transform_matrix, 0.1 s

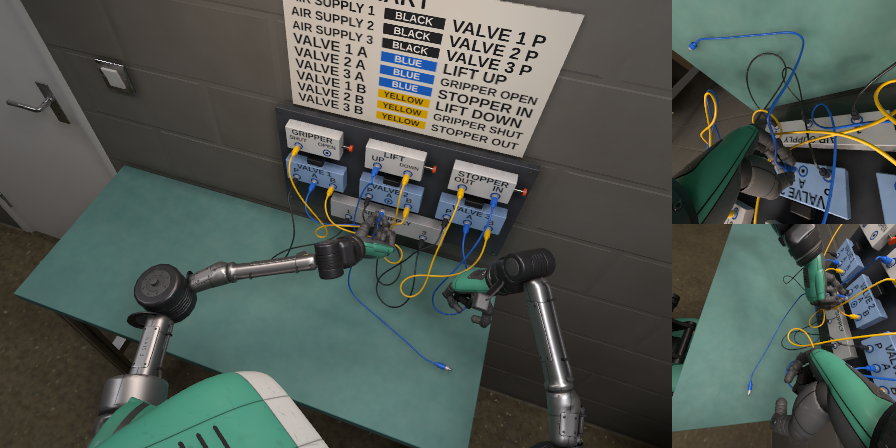R 525 -259 222, -24 -22 -95, 45 84 -30, 12, tips 17 28 107, 17 66 108, 6 43 74, -10 41 66, -21 39 59. L 694 -21 235, 100 0 0, 0 59 81, 2, tips 15 -36 124, 25 -55 126, 5 -53 125, -10 -43 56, -22 -42 51. Base. Camera 47 -154 1104, 56 21 -80, 34 -94 -1
right matrix: -0.861 0.451 -0.237 0.525 0.499 0.839 -0.216 -0.259 0.102 -0.304 -0.947 0.222; gripper: 0.012; thumb: 0.017 0.028 0.107; index: 0.017 0.066 0.108; middle: 0.006 0.043 0.074; ring: -0.010 0.041 0.066; little: -0.021 0.039 0.059
left matrix: -0.003 0.001 1.000 0.694 0.809 0.588 0.002 -0.021 -0.588 0.809 -0.002 0.235; gripper: 0.002; thumb: 0.015 -0.036 0.124; index: 0.025 -0.055 0.126; middle: 0.005 -0.053 0.125; ring: -0.010 -0.043 0.056; little: -0.022 -0.042 0.051
base: 0.000 0.000 0.000

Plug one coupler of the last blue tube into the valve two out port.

right thumb: 0.017 0.027 0.106; index: 0.018 0.066 0.108; middle: 0.006 0.044 0.074; little: -0.022 0.040 0.058
left matrix: -0.003 0.001 1.000 0.692 0.809 0.588 0.002 -0.025 -0.588 0.809 -0.002 0.229; gripper: 0.000; thumb: 0.016 -0.048 0.121; index: 0.023 -0.047 0.123; middle: 0.006 -0.049 0.123; little: -0.021 -0.041 0.051
